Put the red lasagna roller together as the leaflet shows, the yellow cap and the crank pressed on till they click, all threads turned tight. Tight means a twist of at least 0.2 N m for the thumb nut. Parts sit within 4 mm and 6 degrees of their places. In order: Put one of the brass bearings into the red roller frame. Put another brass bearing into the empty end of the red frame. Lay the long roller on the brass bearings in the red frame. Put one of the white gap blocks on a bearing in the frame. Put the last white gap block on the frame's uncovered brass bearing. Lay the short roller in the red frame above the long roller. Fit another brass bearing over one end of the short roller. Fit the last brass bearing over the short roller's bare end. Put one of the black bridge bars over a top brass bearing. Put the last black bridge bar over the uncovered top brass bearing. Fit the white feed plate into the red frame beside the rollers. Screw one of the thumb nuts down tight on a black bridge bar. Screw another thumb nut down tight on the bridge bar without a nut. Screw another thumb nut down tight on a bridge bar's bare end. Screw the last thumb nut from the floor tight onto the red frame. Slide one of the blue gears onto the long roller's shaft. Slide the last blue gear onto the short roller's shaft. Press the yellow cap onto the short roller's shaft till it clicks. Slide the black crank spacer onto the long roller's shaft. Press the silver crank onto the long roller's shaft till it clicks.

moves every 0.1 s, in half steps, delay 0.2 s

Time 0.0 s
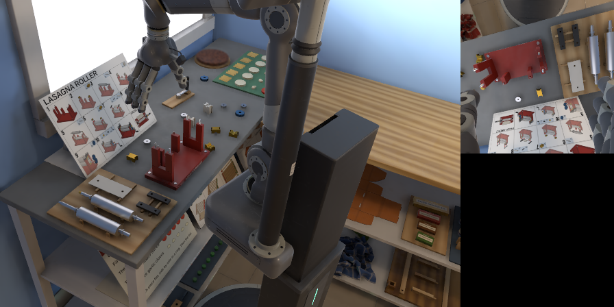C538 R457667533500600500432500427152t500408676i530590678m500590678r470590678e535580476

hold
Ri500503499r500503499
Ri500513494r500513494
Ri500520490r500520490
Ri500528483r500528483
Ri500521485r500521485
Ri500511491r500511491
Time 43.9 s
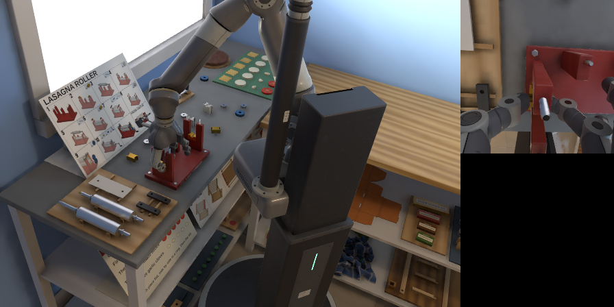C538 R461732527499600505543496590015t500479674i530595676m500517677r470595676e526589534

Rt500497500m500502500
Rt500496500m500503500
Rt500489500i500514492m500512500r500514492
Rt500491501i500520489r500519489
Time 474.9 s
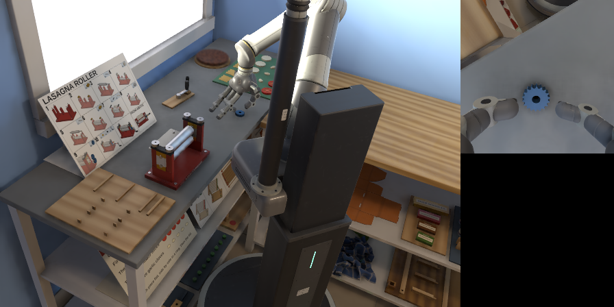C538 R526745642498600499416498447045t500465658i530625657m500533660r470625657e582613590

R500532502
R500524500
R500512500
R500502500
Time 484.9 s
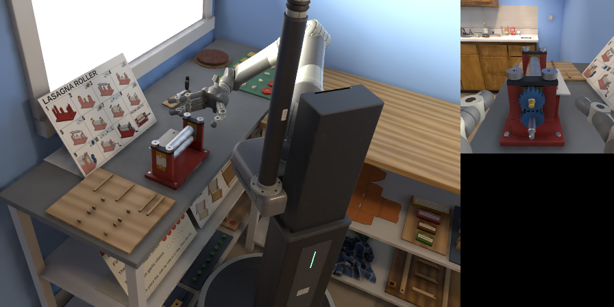C538 R483720585456518412411504545104t500430676i530621661m500558678r470625657e579643609

R491488512521500490500t500509500m500488500
R490490516523500489500t500510499m500488500
R488490520523502487500t500510499m500488500
R485492521526502485500t500510500m500488500
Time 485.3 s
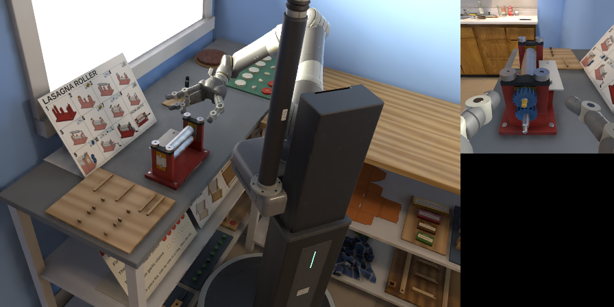C538 R482718588458532415411504546083t500438676i530621661m500545678r470625657e575632604

R485494521528500485500t500509500m500488500
R486496519528500485500t500512500m500494500
R488504516528502485500t500512500m500495500
R491512512528502485500t500512500m500496500
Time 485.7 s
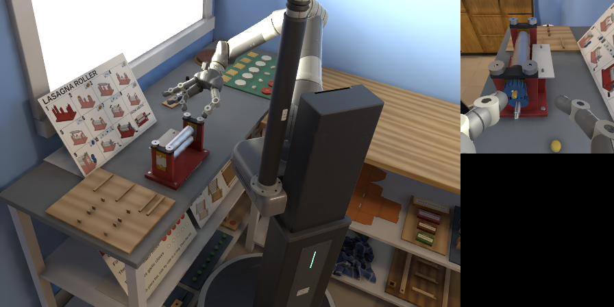C538 R478717593462553424412505548058t500449676i530621661m500531678r470625657e569621598

R492518510528502485500t500512500
R492520509528502485500t500512500
R492520507528502485500t500501500m500498500
R492520507528502485500t500502499i500502498m500493498r500498502
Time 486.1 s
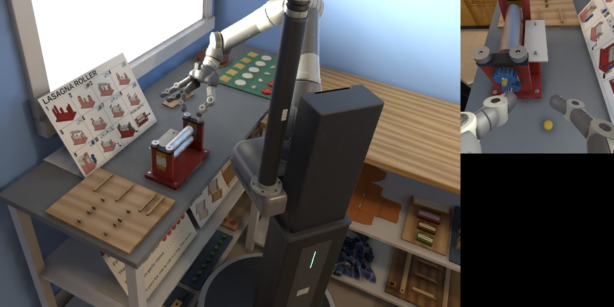C538 R476721596468571438413505550040t500463676i530621661m500526678r470625657e562612591

R492522507528500485500t500502500i500504496m500499500r500500499
R494524507528500485500t500505499i500503497m500497499r500499500
R495524505528502485500t500502500i500505495m500504501r500502498
R495524503527502487500t500499500m500502500
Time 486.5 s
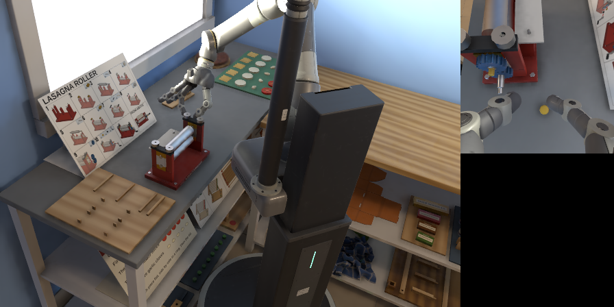C538 R475726598476586454414504551032t500467676i530620661m500523677r470622659e555606585

R493522503527500487500t500502500i500504496m500498500r500504497
R495520503525500489500i500505495m500502501r500504497
R495518503521502490500t500501500i500505495m500498500r500502498
R497516503519502490500t500504499i500503498m500494498r500498502
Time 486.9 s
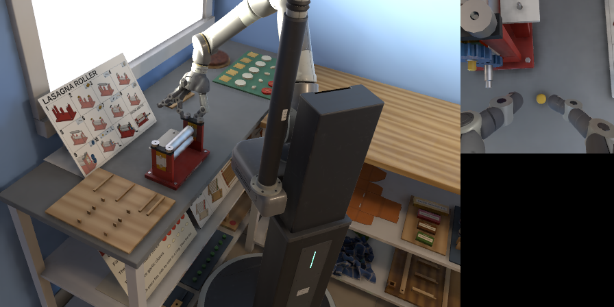C538 R474731599485595472415502553031t500469675i530619662m500523677r470623659e547601578

R498516502518500492500t500502500i500508493m500502500r500502498
R496516501518500492500i500505496r500503497
R498514502514500493500t500500501i500503497
R498514500507500495500r500501499
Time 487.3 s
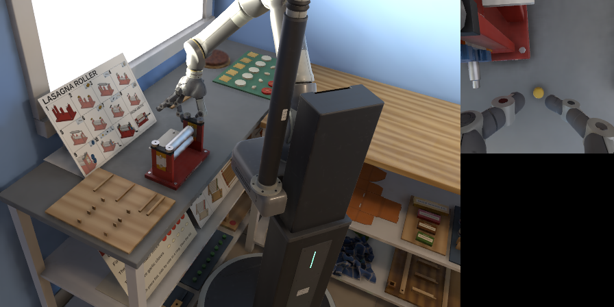C538 R473735600491599486416500554027t500472675i530623658m500522677r470623659e540599573

R500514502
R500514500502500498500
R500512500
R500512500
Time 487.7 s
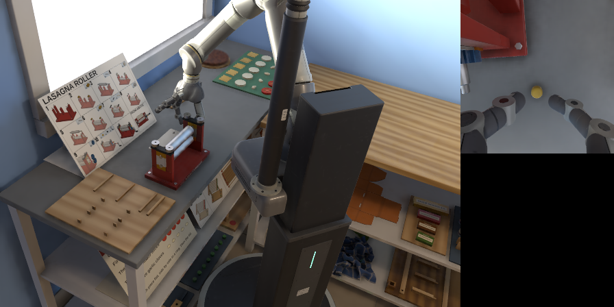C538 R473739601494599490416500554031t500471676i530624657m500526678r470625657e537600573

hold
hold
hold
R500514500
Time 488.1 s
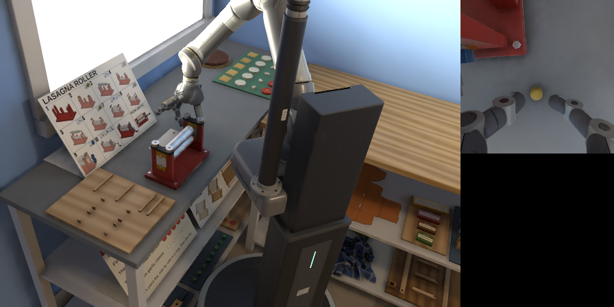C538 R473741601495599491416500554031t500471676i530624657m500526678r470625657e537601573

R500530500
R500532500
R500522500
R500512500
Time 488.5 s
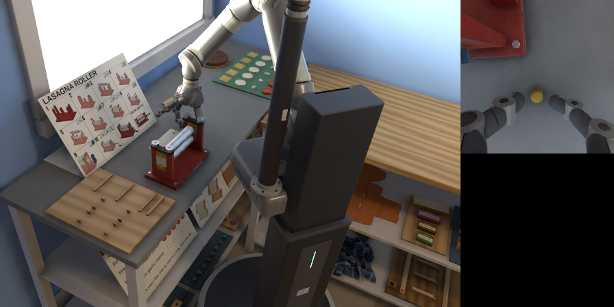C538 R473746601495599491416500554031t500471676i530624657m500526678r470625657e535603576

R500504500
hold
hold
Rt500505500m500496500
hold
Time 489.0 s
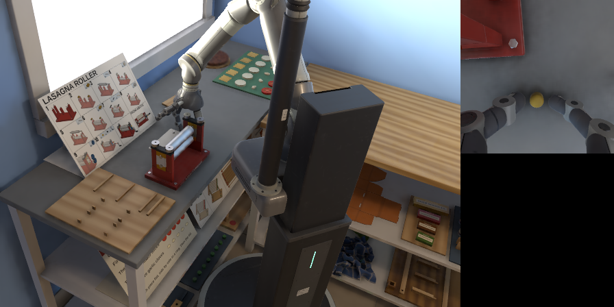C538 R473747600495599491416501554031t500471676i530624657m500526678r470625657e534604576

Rm500495500
Rt500505500m500495500
Rt500505500m500495500
Rt500505500m500495500
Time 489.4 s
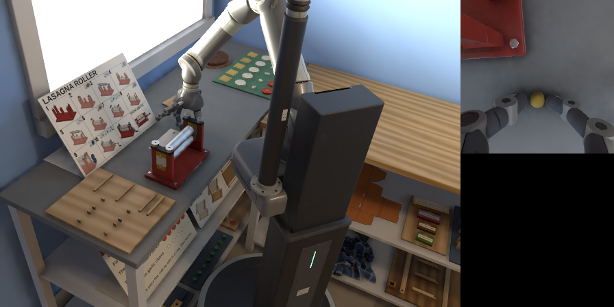C538 R473747600495599491416501554023t500474676i530624657m500521678r470625657e534604576

Rt500506500m500495500
Rt500506500m500495500
Rt500503499m500497499
Rt500507497i500496504m500491496r500495504
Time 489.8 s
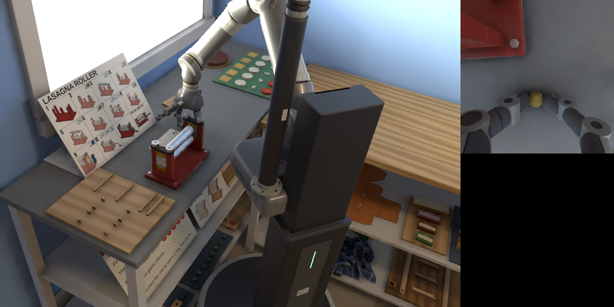C538 R473747600495599491416501554016t500477677i530624657m500517679r470625657e534604576

Rt500511495i500493506m500485493r500493506
Rt500512495i500493506m500484493r500493506
Rt500512496i500492506m500483493r500492506
Ri500492506r500492506
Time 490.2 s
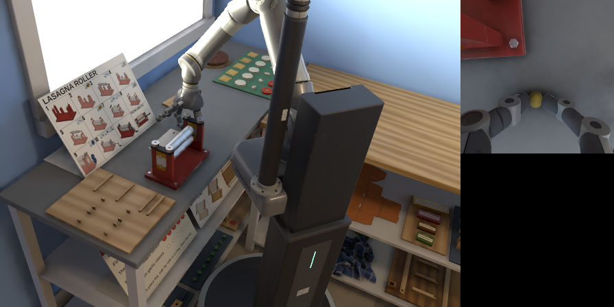C538 R473747600495599491416501554013t500479675i530618663m500515678r470618663e534604576

Ri500492506r500492506
Ri500492505r500492505
Ri500492505r500492505
R500492500i500493504r500492505
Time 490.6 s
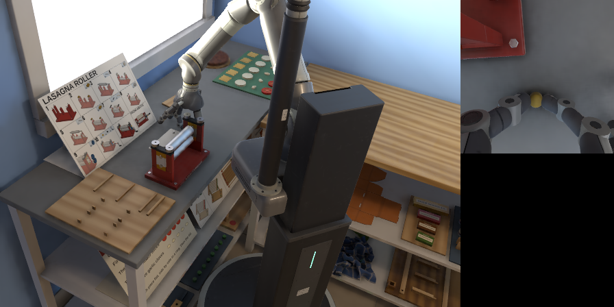C538 R473747600495599491416501554013t500479675i530609669m500515678r470609669e534604576

R500474500i500493504r500492504
R502466498496510499500
R506470499486528497500
R508474502475546495500t500511496i500497501r500496502
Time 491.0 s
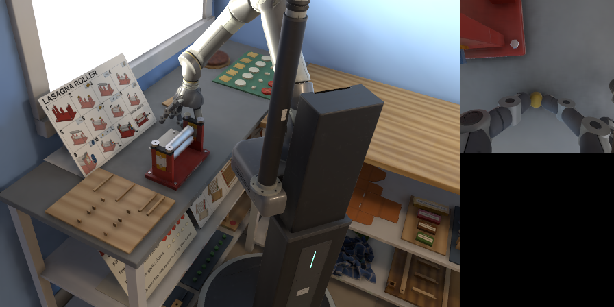C538 R473742600495599489419502559013t500479676i530601674m500515678r470599675e536602574

R510474500465562492500
R515470497459574493500i500497501e531512529
R517466496457580493500i500496501r500498501e537510526
R519464496453582488500
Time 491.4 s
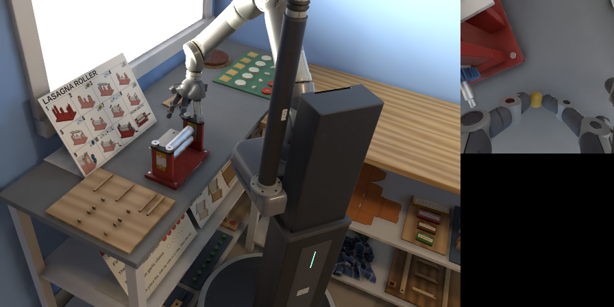C538 R475736599491595470451522584013t500479675i530598675m500515678r470596676e541603578

R517466496452580484500
R515466497450574477500
R517466496444566467500
R517468496439562462500
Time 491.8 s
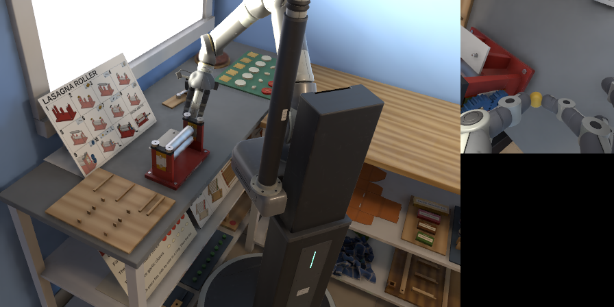C538 R479728598477582448510555583013t500479675i530594676m500515678r470595677e546604581

R515468495439562460500
R518470494439560460500
R520472492437558460500
R524482491436552456500
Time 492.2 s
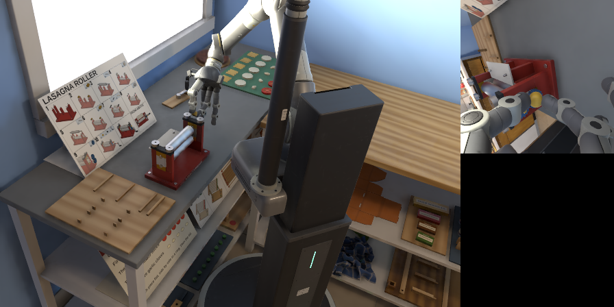C538 R483719596466558426565571527013t500479675i530594676m500515678r470595677e546610587

R529496488433544451500e507540536
R528512485431534448500
R522528491430526446500
R514532491435520449500
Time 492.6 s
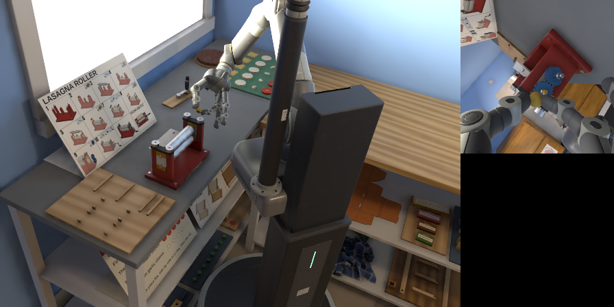C538 R488718594458536417586546477013t500479675i530594676m500515678r470595677e547618594

R509528488446514458500
R500518480463510472500
R492512470483504486500
R490508471
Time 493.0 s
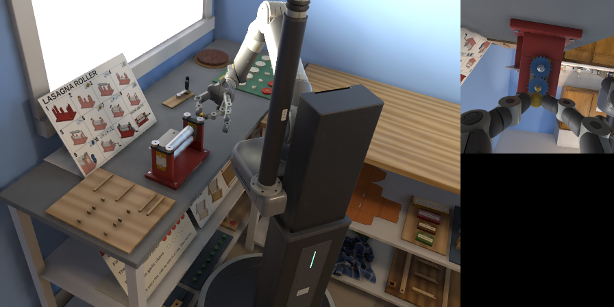C538 R490723591455515412589503455013t500479675i530594676m500515678r470595677e543630602

hold
R500500498
hold
hold
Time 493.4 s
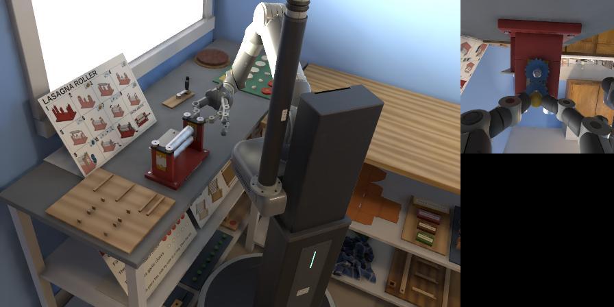C538 R488724587455513412589500455013t500479675i530594676m500515678r470595677e541630601

R498498498505498497500
R497496495509496496500
R495498493
R495500493
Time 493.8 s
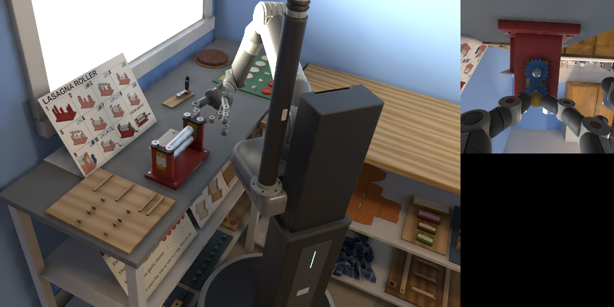C538 R488723587457517411590500456013t500479675i530594676m500515678r470595677e540628600

R497500493
R496498491
R497500493
hold
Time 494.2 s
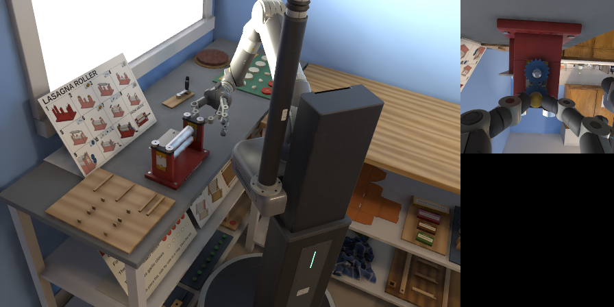C538 R487723585457518411590500457013t500479675i530594676m500515678r470595677e539627599

hold
hold
R497500495t500513495i500501500m500480491
R496500491t500515494m500475488
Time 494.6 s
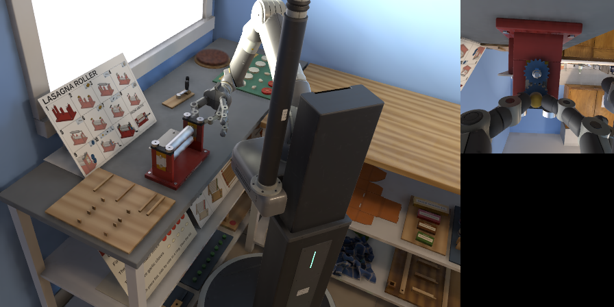C538 R487723585457518411590500457013t500479675i530594676m500515678r470595677e539627599

R496498491t500516494
R496500491
R494500489m500475488
R493498486
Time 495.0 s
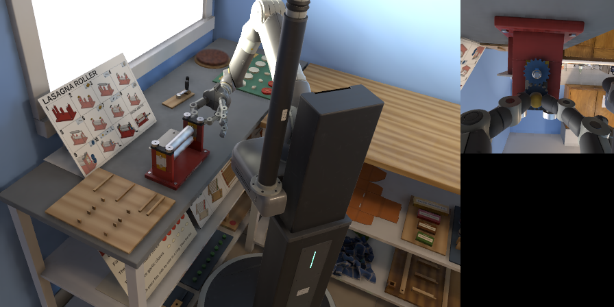C538 R486723583457518412590500456012t500479675i530595676m500515677r470595677e538626598

R493498484
R491500484
hold
hold
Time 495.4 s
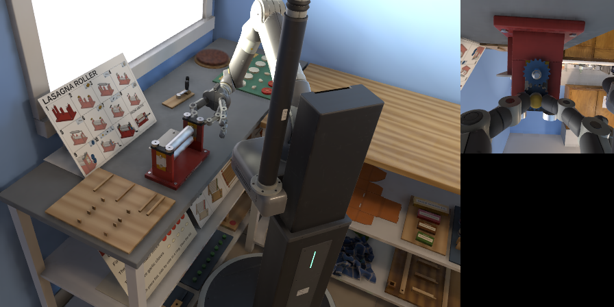C538 R486723583457518412590500456012t500479675i530595676m500514676r470595677e538626598

R495498493
R500498500
R501498504
R503498507
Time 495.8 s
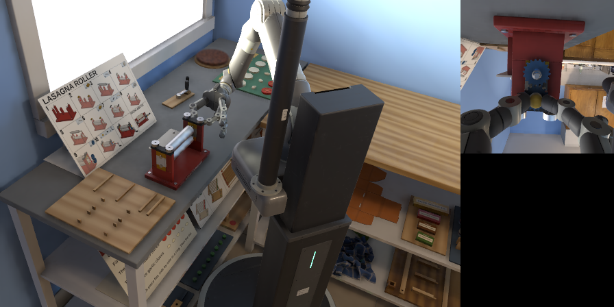C538 R486723583457518411590500456012t500479676i530595676m500514677r470595677e538626598

R504500509
R506500510
hold
hold
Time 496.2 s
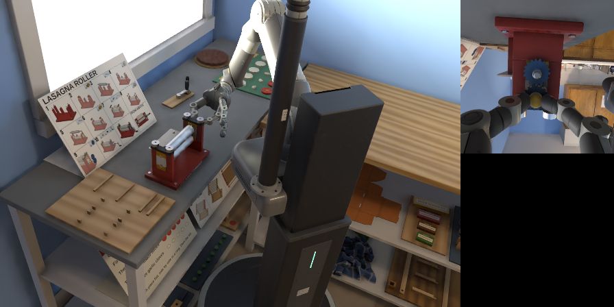C538 R487723584458518411590500457012t500479676i530595676m500514677r470595677e538627599

R502498502t500509497m500488495
R500498500t500501500m500499500
R500500500t500498500m500501500
R500500498t500497500m500502500
Rt500496499m500503499
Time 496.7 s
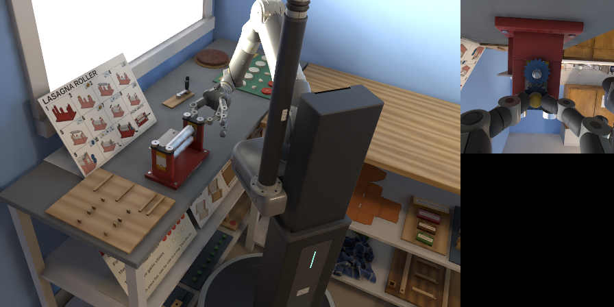C538 R487723584457518411590500457016t500477676i530595676m500516678r470595677e538627598

R501500504t500494500i500508496m500508500r500509496
R509500524t500495500i500516491m500508501r500517491
R516498548504500501500t500498500i500517490r500517490
R508498577523498507500i500516490r500514491
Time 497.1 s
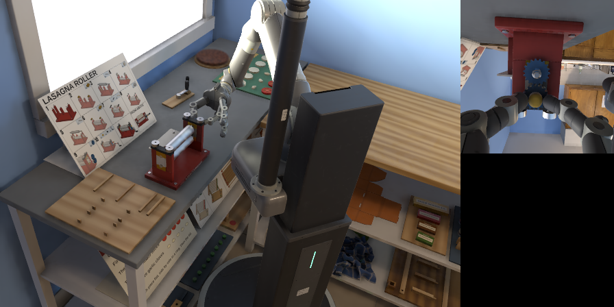C538 R487723585457518411590500457025t500473676i530599674m500521677r470600675e539627599

R491496598542494513500i500512491m500502500r500512491
R480494610554494516500i500510492r500511491
R477494618560494517500i500507494r500506495
R474494619563492520500i500505496r500505496
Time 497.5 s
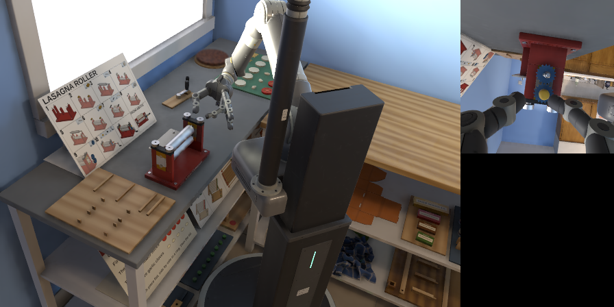C538 R487723604458534416591516461030t500472676i530618662m500525678r470619662e541626599

R474494619564492518500r500505496
R475494617563488513500r500503497
R475496617563484511500
R472498619563482510500e493496496
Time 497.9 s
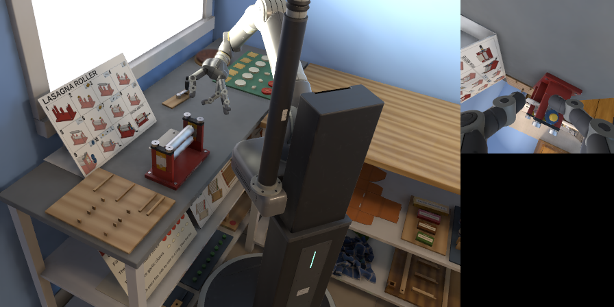C538 R482723631457563436589542482031t500472676i530625657m500526678r470623658e539624597

R472498619564482508500
R474498619564480506500
R473502617565478504500
R473514617564478497500
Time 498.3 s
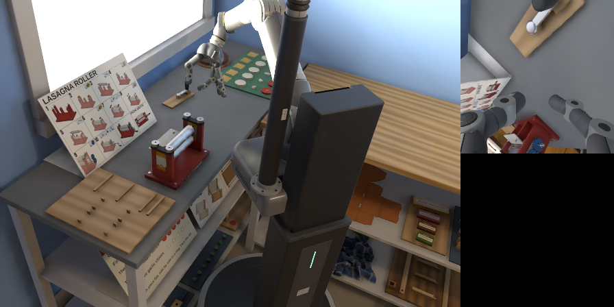C538 R476723657459584464585549517031t500472676i530625657m500526678r470625657e536626598

R473526615563476493500
R472536611561476491500
R475544609561476491500
R478544604559476490500
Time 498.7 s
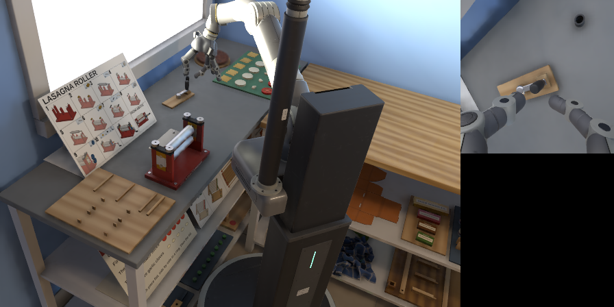C538 R470728687466594502578527556031t500472676i530625657m500526678r470625657e530632599

R478542591555480491500
R485540562538488494500
R494538529519494498500
R497522512508498500500
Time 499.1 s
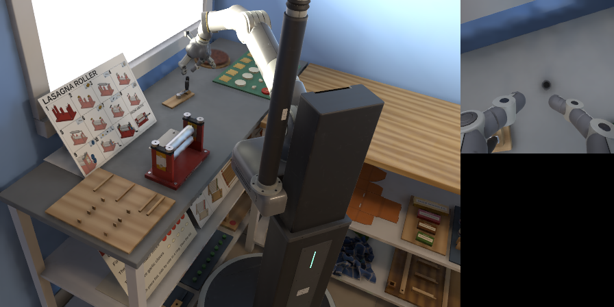C538 R466737707470590530569499573031t500472676i530625657m500526678r470625657e526641601

hold
R498500498
hold
R500504500
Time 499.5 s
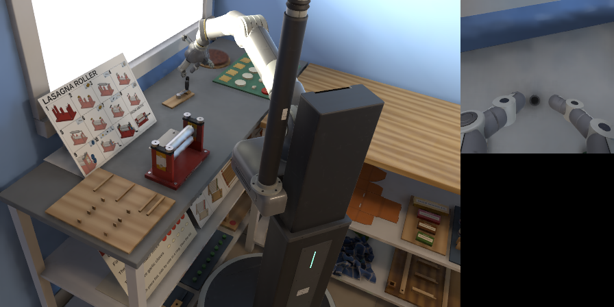C538 R465740708469589533568496573031t500472676i530625657m500526678r470625657e525642602

R500516500502500500500t500505498i500498502m500493498r500498502
R498528498t500502500i500500501m500498500r500500501
R498530498t500506499i500498502m500492498r500497502
R500524500t500499501i500500499m500502501r500500499
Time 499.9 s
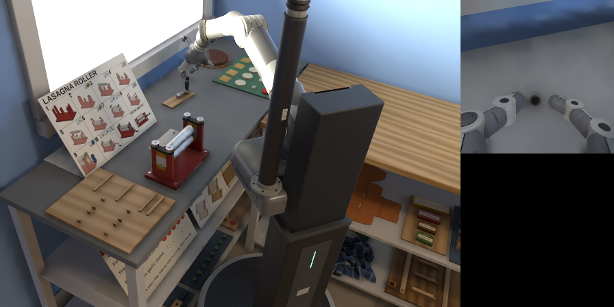C538 R465743708469589534568496573025t500474675i530624657m500523677r470624657e525643602

R500514500r500502498
Ri500504496r500505496
Ri500505496
hold
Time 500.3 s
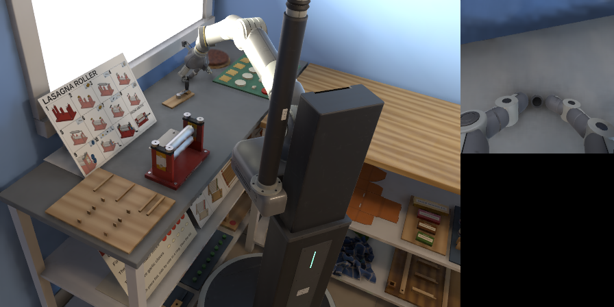C538 R465746708469589534568496573025t500475676i530620661m500523678r470621661e525645603

Rt500503500m500496500
Rt500504500
Rt500504500m500495500
Rt500504500m500495500
